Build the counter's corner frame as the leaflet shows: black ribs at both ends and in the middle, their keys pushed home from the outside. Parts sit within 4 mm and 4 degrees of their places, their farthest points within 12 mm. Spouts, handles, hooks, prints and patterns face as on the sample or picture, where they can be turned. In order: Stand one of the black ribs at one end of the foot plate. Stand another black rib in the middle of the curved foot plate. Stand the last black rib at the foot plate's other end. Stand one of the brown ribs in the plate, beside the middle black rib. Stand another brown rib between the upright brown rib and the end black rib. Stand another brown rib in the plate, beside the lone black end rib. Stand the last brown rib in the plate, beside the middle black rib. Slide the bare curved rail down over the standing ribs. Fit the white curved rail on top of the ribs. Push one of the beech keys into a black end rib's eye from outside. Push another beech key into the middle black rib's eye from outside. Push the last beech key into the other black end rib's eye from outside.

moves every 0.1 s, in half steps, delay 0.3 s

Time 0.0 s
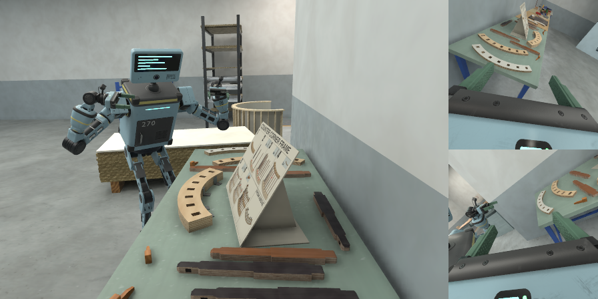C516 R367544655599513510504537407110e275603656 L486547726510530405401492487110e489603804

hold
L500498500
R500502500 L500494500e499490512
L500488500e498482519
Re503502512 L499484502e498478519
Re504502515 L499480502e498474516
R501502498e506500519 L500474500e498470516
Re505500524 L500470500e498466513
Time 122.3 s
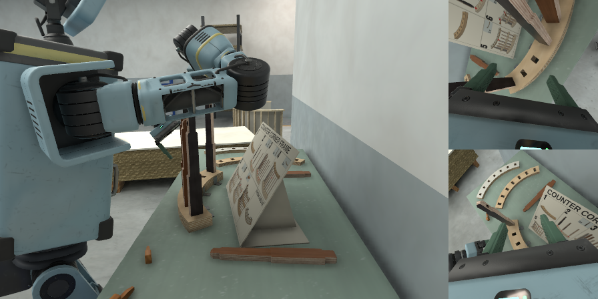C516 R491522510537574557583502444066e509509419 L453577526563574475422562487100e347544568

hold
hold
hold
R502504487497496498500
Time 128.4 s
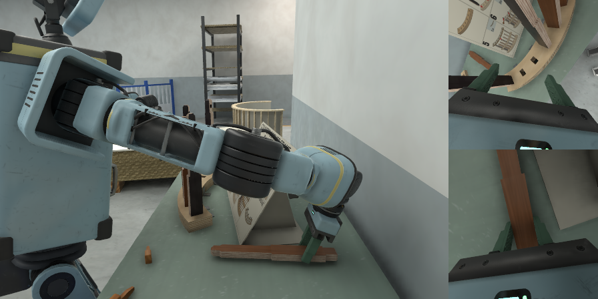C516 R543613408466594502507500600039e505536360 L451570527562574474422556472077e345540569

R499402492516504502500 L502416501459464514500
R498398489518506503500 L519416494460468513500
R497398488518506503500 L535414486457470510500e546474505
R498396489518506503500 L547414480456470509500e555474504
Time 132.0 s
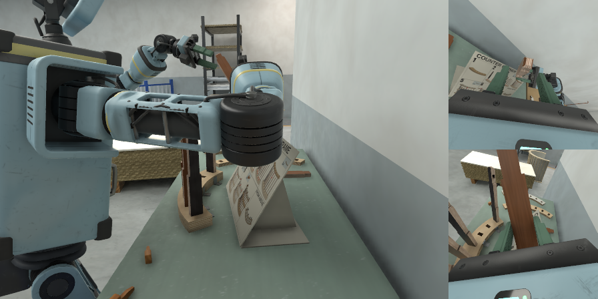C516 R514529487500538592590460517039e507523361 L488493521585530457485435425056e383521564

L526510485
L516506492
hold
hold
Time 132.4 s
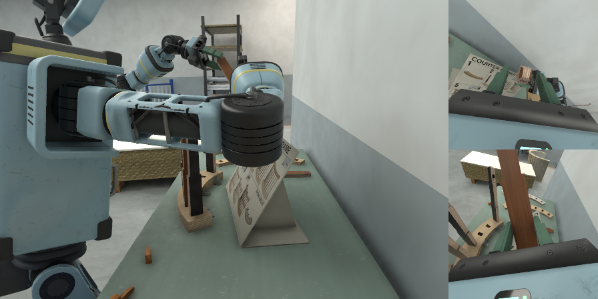C516 R514529487500538592590460517039e507523361 L496495517585531458486436425056e389521562

L500500500500500500460
L500500500500500500460
L500500500500500500460
L500500500500500500466
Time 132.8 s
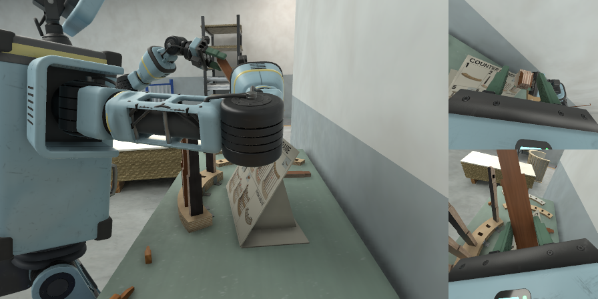C516 R514529487500538592590460517039e507523361 L498496516585531458486436425055e390521561

hold
hold
hold
hold
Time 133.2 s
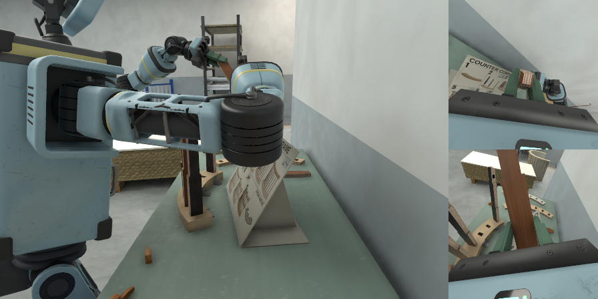C516 R514529487500538592590460517039e507523361 L498496516585531457486436425018e390521561

R500500500500502500523
hold
hold
L500498500
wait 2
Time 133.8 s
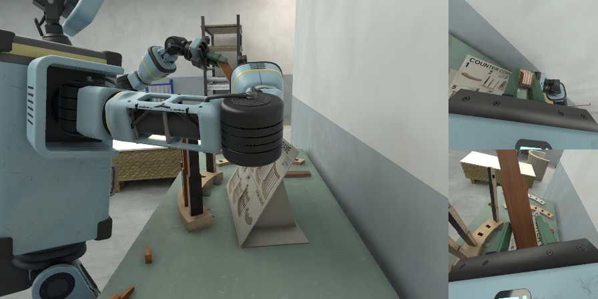C516 R514529487500538592590460516061e507523361 L498496516585531458486436425018e390521561

R499498494 L496504502503502500500
R501494486 L487514508507502500500
R499486472 L474528515516504505500
R496480455 L459546524528510509500
R490470453498498499500 L446560532539514512500
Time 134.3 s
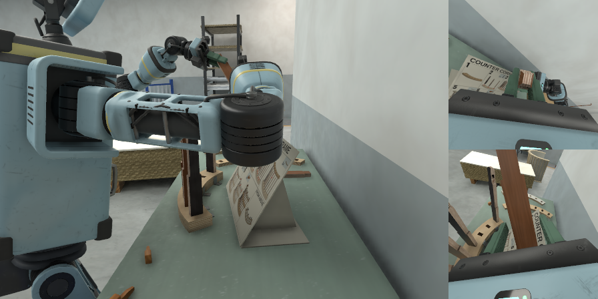C516 R514529486500538592590460516062e507523359 L498497516585532458485437423018e389521561

R484458465497496500500 L437570538544518515500
R471444488498494503500 L432574541545520516500
R459434514498494503500e514476525 L432576541545522516500
R449428534498492503500e524470548 L432576541542526517500
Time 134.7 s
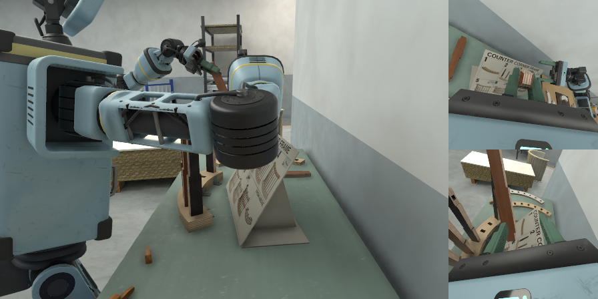C516 R512523477500539592590460517062e503520352 L488508522578549461483457412018e381521565

R446424542498492503500 L433572542538526519500e458496513
R446424545495492504500 L446566535534524518500
R445424544495492504500 L469552522529522514500
R446438545496494499538 L498542506520516510500
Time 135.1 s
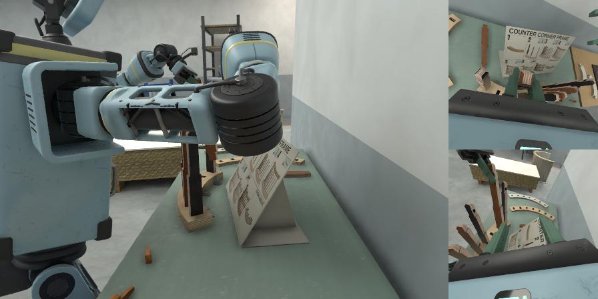C516 R503509481494540591590463523062e508514361 L473525531564570469471485406018e371521569

R450456547495500494500 L524524491509508504500
R452486554492508484500 L536516482503502502500
R457520558489516472500 L535512484502500501500
R457546560485520464500 L524510488
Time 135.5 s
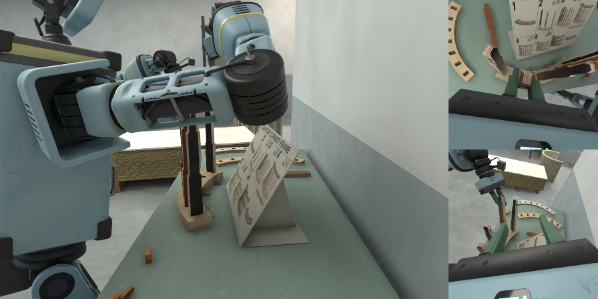C516 R491494491490544589589464528071e511505378 L468536535553581475458499409018e373521568

R459560562481524458500 L512508494
R458566559480526457500 L504506498
R460566557480526457500e464450621
R463570550482524461500e453456620
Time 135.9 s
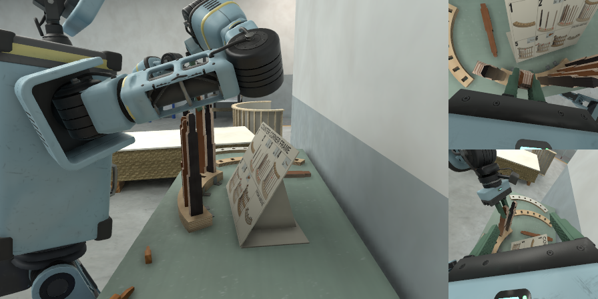C516 R482500503511553584582447522100e510495397 L475539531552582476458500409018e378521567

R467576538484524468500
R471586526492526474500
R475590514498524479500
R475594506502524481500
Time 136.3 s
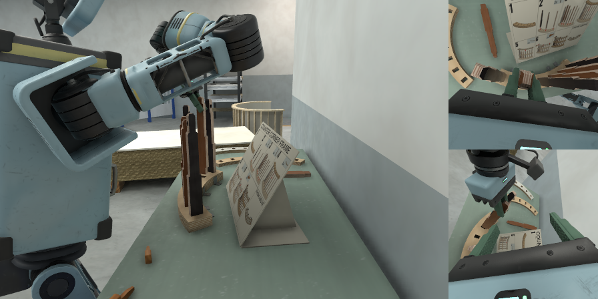C516 R473515515543556571566427517100e501487423 L475539531552582476458500409018e378522566

R475596504506524482500e449524584
R475596504506522482500e430502583
R475594504506522482500e412494584
R478590503505522484500e413514580
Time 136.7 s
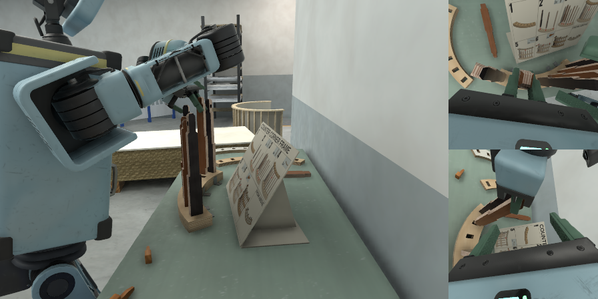C516 R467535518565547560555417506100e491492443 L475539531552582476458500409018e378521566

R482582501505520486500e430542567
R486568499503516490500
R488544499503510492500e474550531
R493522500501506496500e492534514
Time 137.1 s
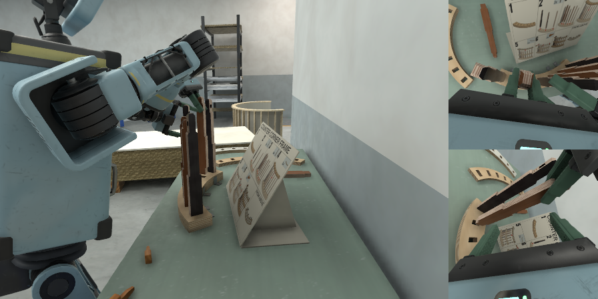C516 R463553519578536551545411495100e476492456 L475539531552582476458500409018e378521566

Re499518504
R499500502500500500500
R500500500
hold
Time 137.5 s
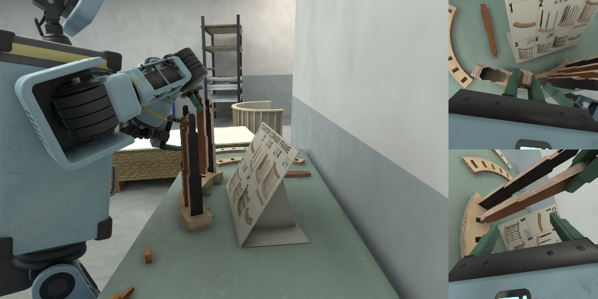C516 R460564519584530545538408490100e469503464 L475539531552582476458500409018e378522566

hold
hold
hold
L499498502
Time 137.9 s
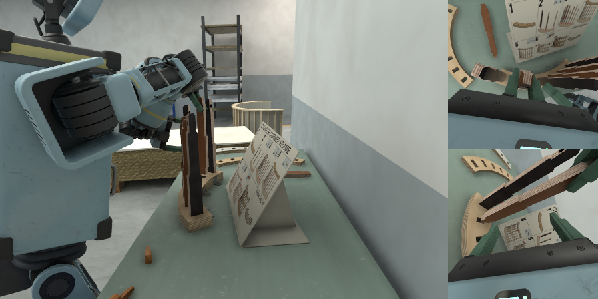C516 R460564519584530545538408489100e469503464 L475539531552582476458500409018e378522566

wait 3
L500502500
hold
L497504500
L496506502
L496508502
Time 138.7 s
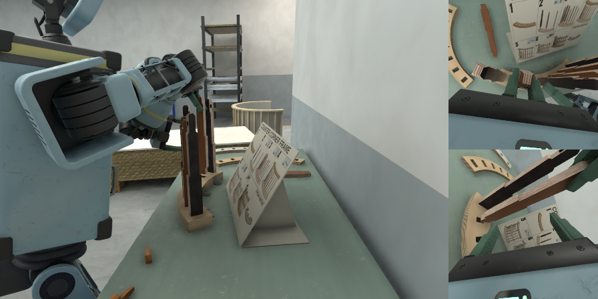C516 R460564519584530545538408489100e469503464 L475540532552582476458500409018e378522567

L496508502
L496508502
L497510500
L499512502
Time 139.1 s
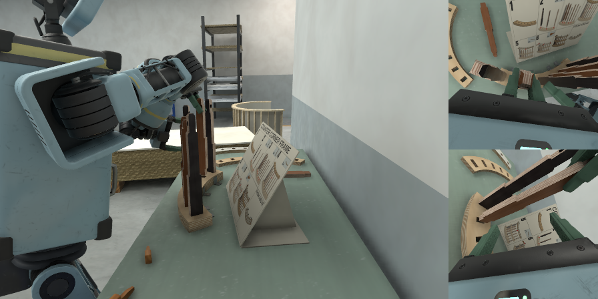C516 R460564519584530545538408490100e469503464 L474541532552582476458500409018e377523567

L499514502
L500512500
L500510500
R500500500
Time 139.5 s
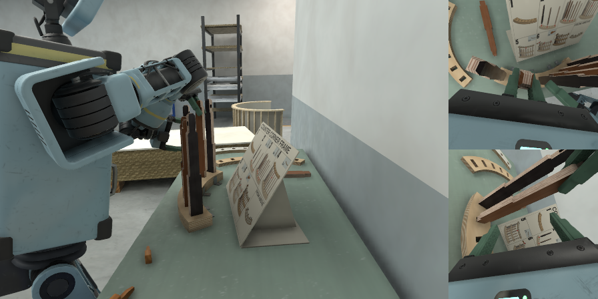C516 R460564519584530545538408489100e469503464 L474544532552582476458500409018e376524567

L500506500500500500500
hold
hold
L500510500
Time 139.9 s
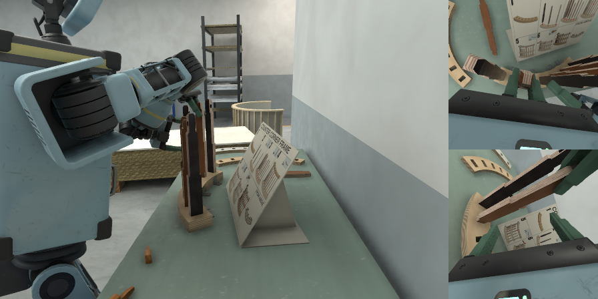C516 R460564519584530545538408490100e469503464 L474545532552582476458500409018e376524567

L500516500
L500524500
L501530498
L501534498
L500536500
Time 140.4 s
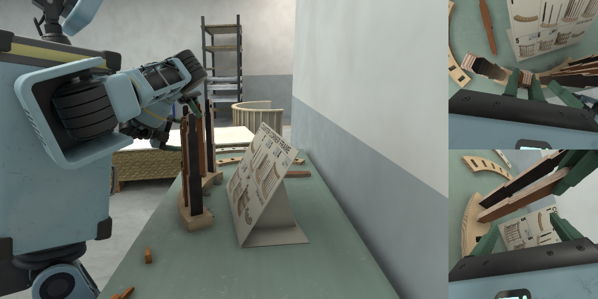C516 R460564519584530545538408490100e469503464 L474547532552582476458500409018e375526567

L500530500
L500526500
L500528500
hold
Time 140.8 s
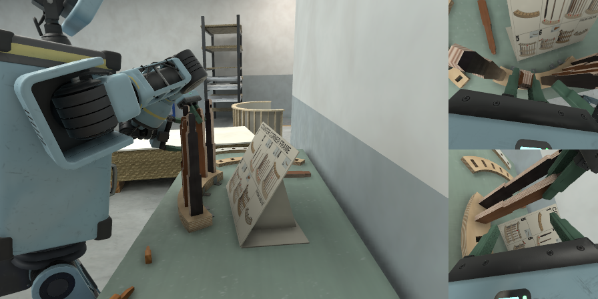C516 R460564518584530545538408489100e469503464 L474550532552582476458500409018e375528567

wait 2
L502522501
L502516501
L502510501
L500506500500500500526
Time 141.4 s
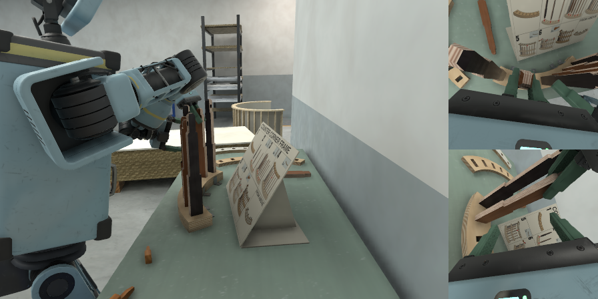C516 R460564518584530545538408490100e469503464 L473550532553582476458500409018e374528567

L500504500
hold
hold
R500498500 L500498500
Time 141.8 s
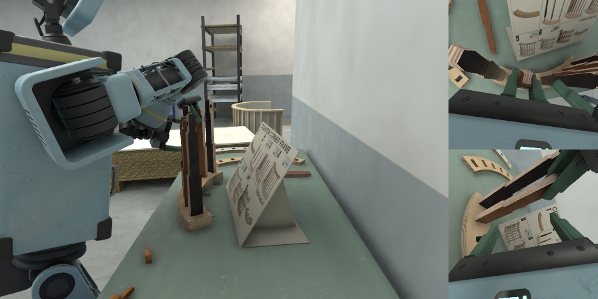C516 R460564519584530545538408490100e469503464 L474551532552582476458500409035e374528567

R503490502502500507500 L496492502
R505476506505500514500 L489482504
R508452509509500522500e526454472 L481464508
R510432513512500531500e531432458 L472450514500498500522
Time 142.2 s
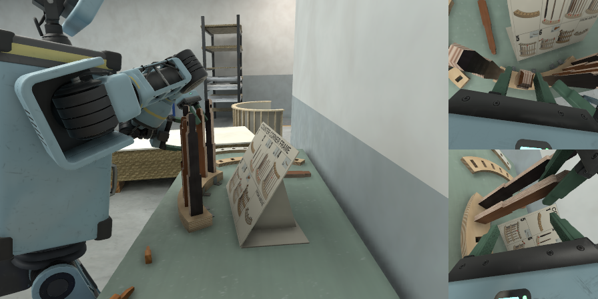C516 R460563519584531545540409489100e470502463 L473550532553582476458500409044e374528567

R512414517513500540500e545436444 L458442523501490498500
R515408516512502544500 L446448535501482496500
R522408511512504544500 L434460545500474493500
R528416506512504541500 L425468554502466491500
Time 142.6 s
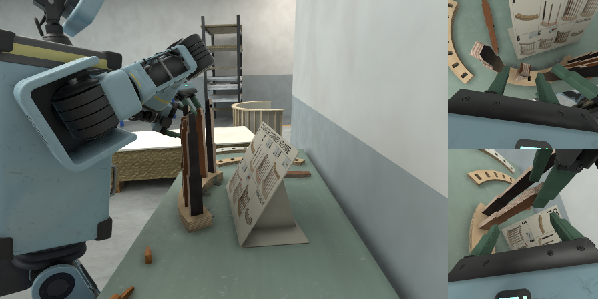C516 R463548522575545548559421482100e478490455 L467540536554581478461501408066e369523569

R543430490511504536500 L418470559501462488500
R559448472509504532500 L417472560500460487500e386488499
R571466456508502526500 L418474559498460486500e384488491
R582472444509502524500 L418474559498462483500
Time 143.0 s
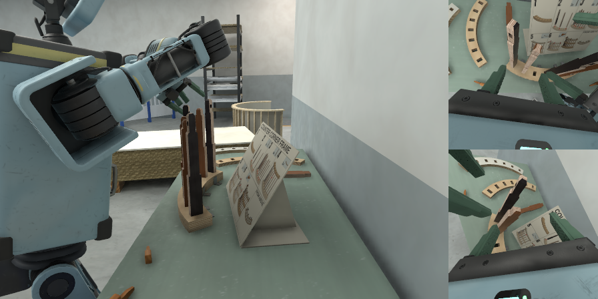C516 R469530522560562550579445474100e490485440 L450531547563577493485504401066e348520572

R584478441508502523500 L425478554496466485500
R586476442508504523500 L433478550496468485500
R585478444505504524500e534522401 L450484537498476489500
R584476441505504524500e525518404 L468490523499486494500
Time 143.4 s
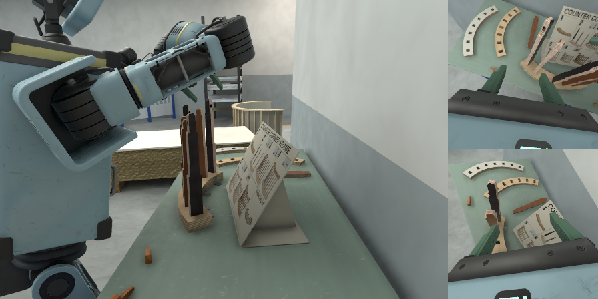C516 R486523511548570554588463470100e503489418 L432526559572569512514502401066e324518568

R584474441505504524500e517520410 L487496510500494497500
R583476442505504524500e511522418
R576482439506504522500
R565490434506504519500
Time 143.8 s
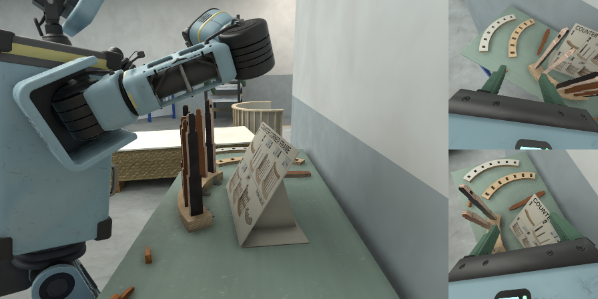C516 R505517498536575555592481466100e510493397 L424523565574564520526500404066e313517564

R545500424509504512500
R525512414512504504500
R505524406514504498500
R495528404515504496500
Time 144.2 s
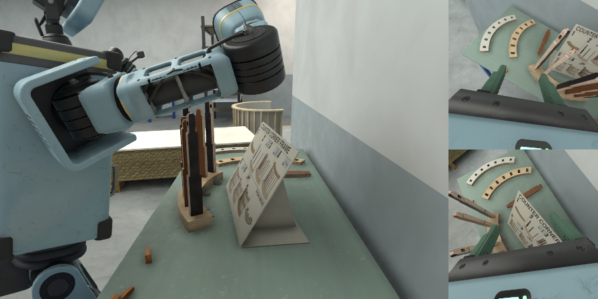C516 R519514484527576559593496462100e510499379 L424523565574564520526500404066e313517564

R491530408515504496500
R493526420514504495500
R496520442510502497500
R498512463506502499500
